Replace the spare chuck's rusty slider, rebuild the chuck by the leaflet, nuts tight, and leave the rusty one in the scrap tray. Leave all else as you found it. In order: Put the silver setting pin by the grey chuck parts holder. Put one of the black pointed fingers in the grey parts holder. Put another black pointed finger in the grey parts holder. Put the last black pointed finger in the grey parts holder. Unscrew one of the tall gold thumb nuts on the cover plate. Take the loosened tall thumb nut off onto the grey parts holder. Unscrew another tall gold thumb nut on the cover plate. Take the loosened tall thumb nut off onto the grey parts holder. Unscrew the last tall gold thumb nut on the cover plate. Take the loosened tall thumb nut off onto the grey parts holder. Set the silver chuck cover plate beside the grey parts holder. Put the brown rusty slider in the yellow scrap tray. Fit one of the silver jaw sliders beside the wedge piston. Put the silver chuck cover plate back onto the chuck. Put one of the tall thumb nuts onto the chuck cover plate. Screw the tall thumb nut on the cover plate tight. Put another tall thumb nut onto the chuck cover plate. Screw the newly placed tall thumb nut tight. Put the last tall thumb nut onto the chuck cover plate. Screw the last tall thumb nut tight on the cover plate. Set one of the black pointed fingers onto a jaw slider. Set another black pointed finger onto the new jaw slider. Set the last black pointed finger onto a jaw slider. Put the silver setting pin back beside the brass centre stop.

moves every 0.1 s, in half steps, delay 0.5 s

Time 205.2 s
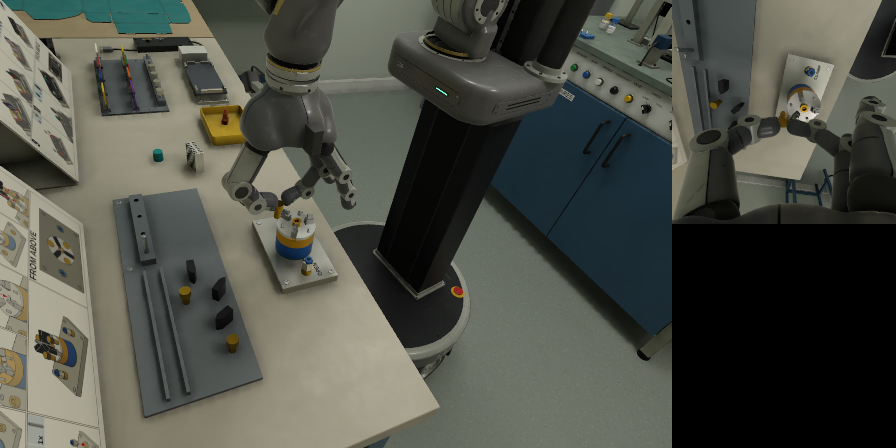C541 R496596367499600499581501558007t500483658i530605672m500513660r470598675e516479451

hold
hold
hold
R500504500
R500508500
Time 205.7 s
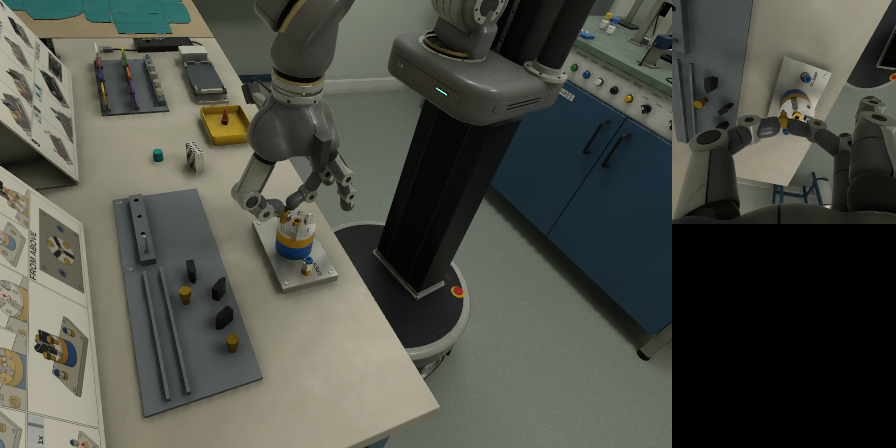C541 R497601369500600500578500563007t500483658i530605672m500513660r470595676e514480451

R500510500
R500510500500502500500
R500506500500508500500
R500502500500522500500
R500502500500556500500
R500502498500588500500
R500502498500600500500
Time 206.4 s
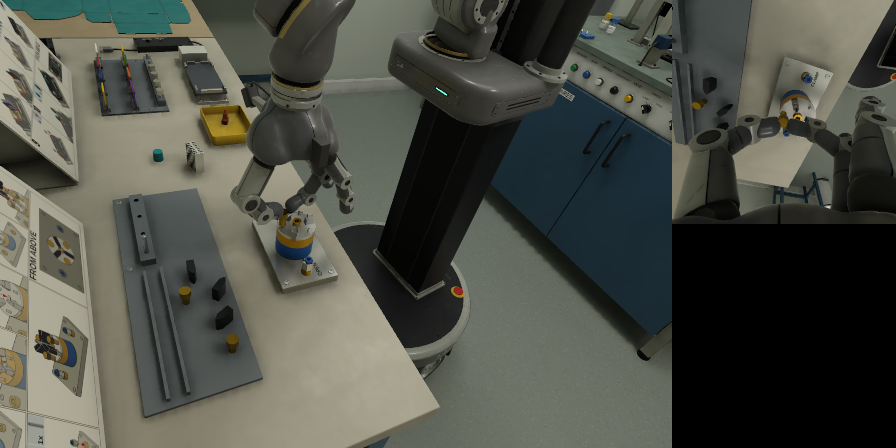C541 R497603368500600500578500563007t500483658i530605672m500513660r470595676e514481450

R500502498500602500500
R500502498500604500500
R500502498500606500500
R498502498500606500500
R498502498500608500500
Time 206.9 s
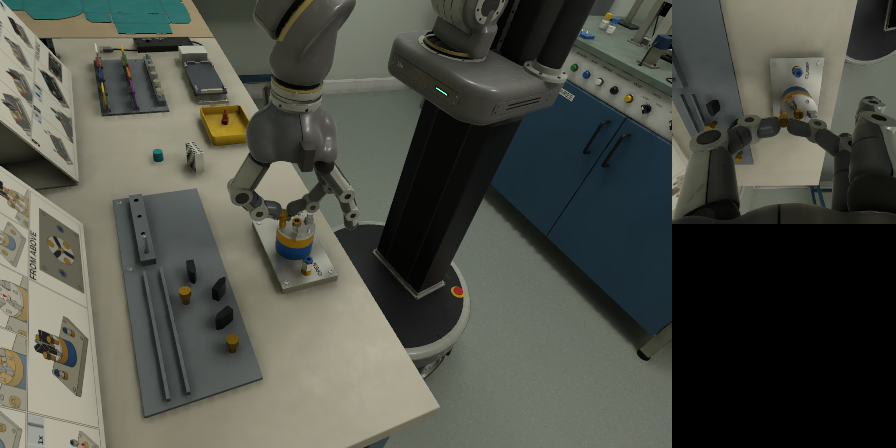C541 R497603368500600500597500526007t500483658i530605672m500514660r470595676e516479448

R498502500500608500500
R498502500500606500500
R498502500500606500500
R498502500500606500500
R498502500500608500500
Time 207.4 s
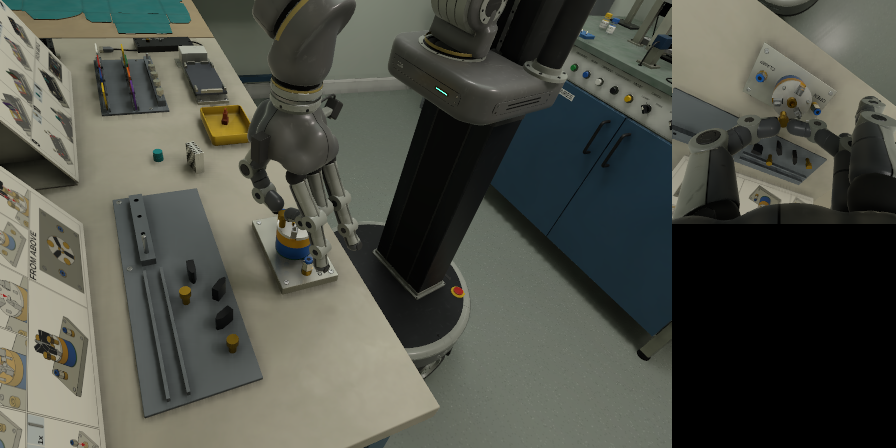C541 R497603368500600500573500432007t500483658i530605672m500514660r470595676e524476444

R498502500500608500500
R498502500500606500500
R500502500500606500500e519498487
R500500500500606500500
R500500500500606500500
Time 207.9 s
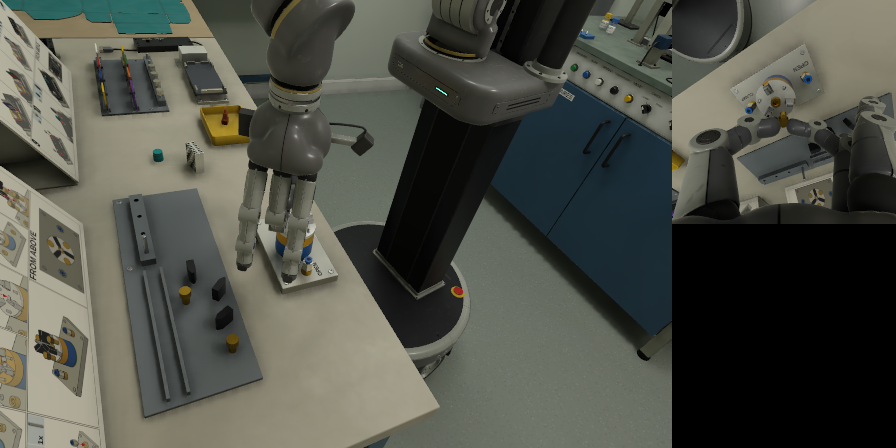C541 R497603368500600500477500403007t500483658i530605672m500513660r470595676e531474439

R500502500500608500500
R500500500500606500500
R500500500500606502500
R500500500502606502500
R500500500500606500500
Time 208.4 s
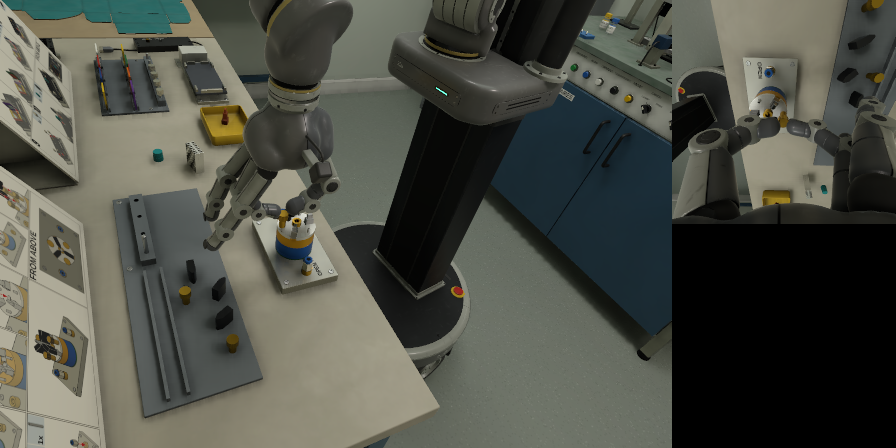C541 R497603368500600500404500471007t500483658i530605672m500513660r470595676e538473435

R500500500500606500500
R500500498500606500500
R500500498500606500500
R500500498500608500500
R500500498502604500500
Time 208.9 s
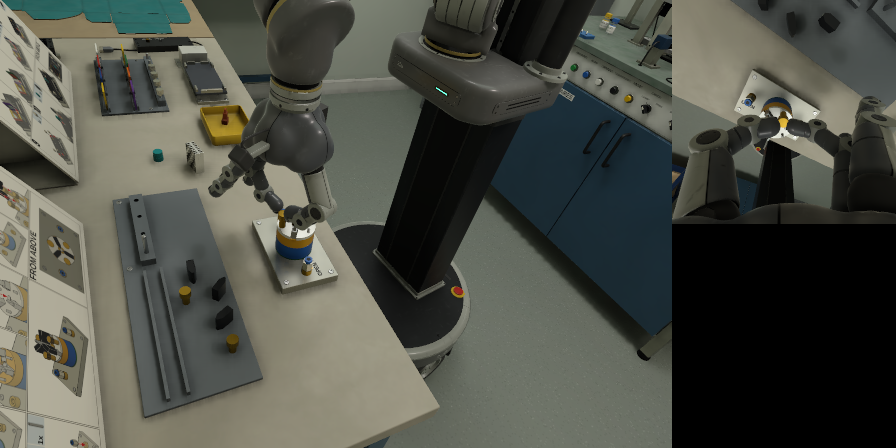C541 R497603369500600500426500568007t500483658i530605672m500513660r470595676e546473429

R500500498502568500500
R500500500500526502500
hold
R498500500500498500500
hold
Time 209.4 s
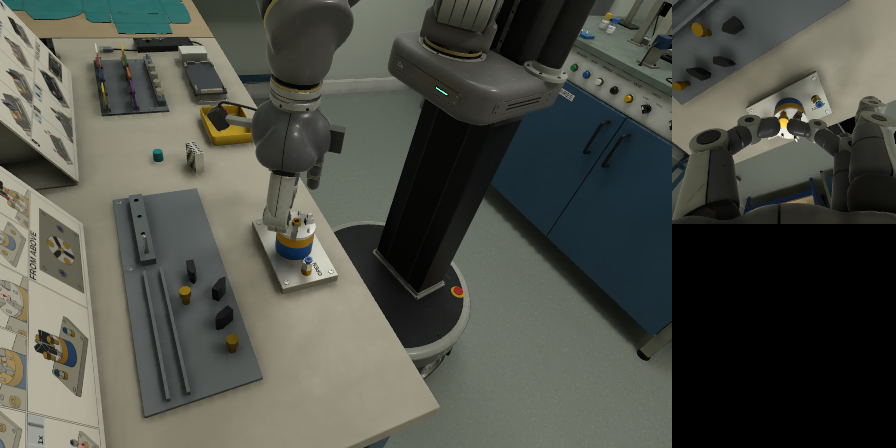C541 R497603369500600499522500598007t500483658i530605672m500514660r470595676e554475423

Rt500504498m500493497
R498500500500492500500t500502499i500501499m500497499
R498502500500480500500t500499500i500501500m500501500
R498502500500448500500t500498500i500501500m500502500
R498502500500414500500t500497500m500503500
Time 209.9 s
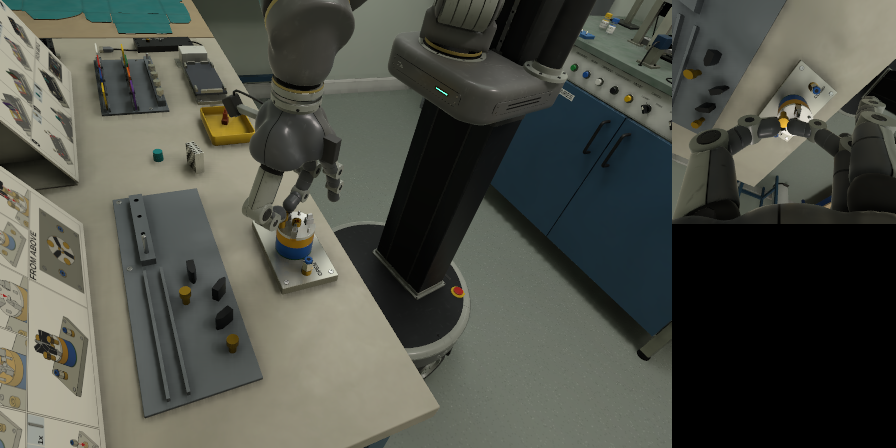C541 R497603369500600500551500586007t500483658i530605672m500514660r470595676e557476421

R498500500500396500500
R500500500500392500500i500501499r500502499
R500500500500394500500i500508494r500514492
R500500500500394498500i500511492r500520489
R500500500500394498500i500519486r500518489
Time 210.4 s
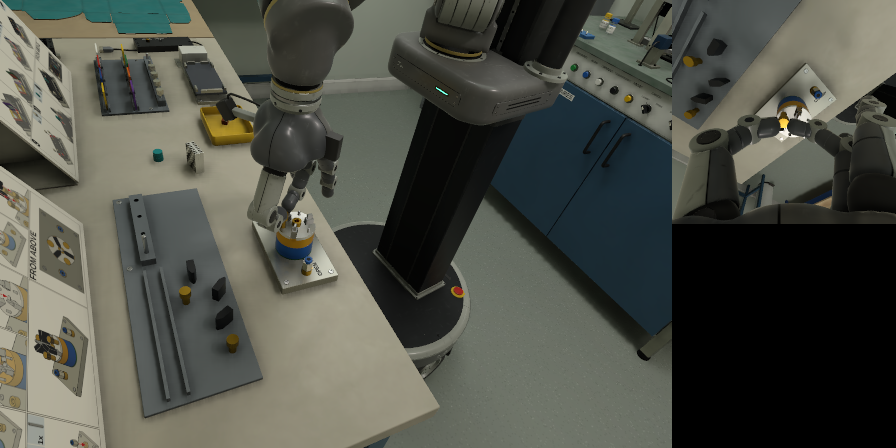C541 R497603369500600500532500595008t500483658i530605673m500515660r470595676e556476422

R498500500500394500500i500516488r500513491
R500498500500394500500i500510492r500511492
R500498500500394500500i500505495
R500500500500394498500i500504496r500505496e464500523
R500500500500394498500r500502498
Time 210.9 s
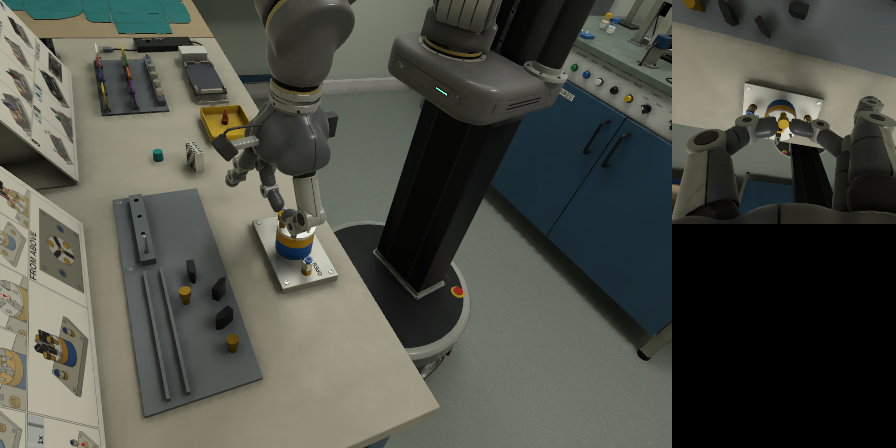C541 R497604368500600500436500577013t500481658i530606672m500517660r470606670e547474428

R500500500500394500500
R502500500500394500500i500502499
R502500500500394500500
R498500500500394500500
R500502500500394498500
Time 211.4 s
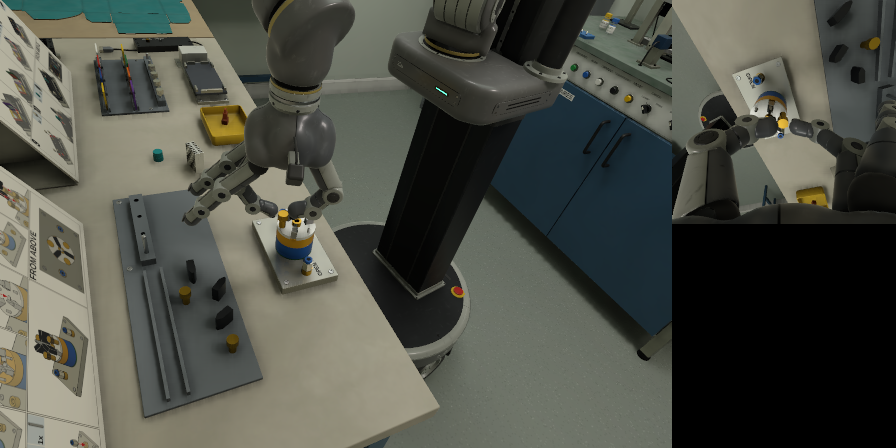C541 R497603368500600500401500483013t500481658i530622659m500517660r470623658e539473434

R502502500500394498500
R500500500500394500500
R500500500500394500500
R500500500500394500500
R500500502500394500500
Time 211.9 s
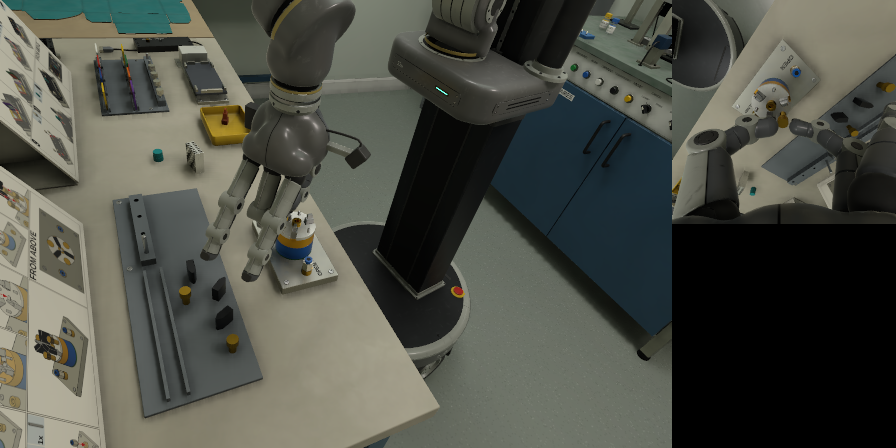C541 R497603368500600500465500406013t500481658i530625657m500517660r470625657e531474439

R502500502500394500500
R500500502500394500500
R500500500500396500500
R500502500500398500500
R500500500500400500500
